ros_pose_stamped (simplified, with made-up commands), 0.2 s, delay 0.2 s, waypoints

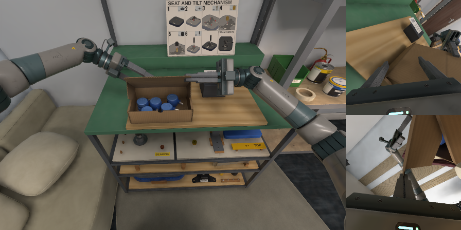R 612 -89 229, -10 99 10, -69 1 -72, 2. L 746 84 128, 2 -81 -59, -48 -52 70, 102. Base. Camera 125 -15 548, 69 -3 -72, -5 -100 -1
right_pose: {position: {x: 0.6116, y: -0.0891, z: 0.2289}, orientation: {x: -0.635, y: 0.217, z: 0.306, w: 0.675}}
right_gripper: {position: 0.0022}
left_pose: {position: {x: 0.7463, y: 0.0841, z: 0.1276}, orientation: {x: 0.865, y: -0.220, z: 0.120, w: 0.435}}
left_gripper: {position: 0.1024}
base: {forward: 0.0000, left: 0.0000, turn_left: 0.000}

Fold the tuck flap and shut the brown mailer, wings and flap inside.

right_pose: {position: {x: 0.6123, y: -0.0897, z: 0.2279}, orientation: {x: -0.638, y: 0.215, z: 0.303, w: 0.674}}
right_gripper: {position: 0.0045}
left_pose: {position: {x: 0.7414, y: 0.0672, z: 0.1156}, orientation: {x: 0.860, y: -0.225, z: 0.114, w: 0.444}}
base: {forward: 0.0001, left: -0.0004, turn_left: 0.000}
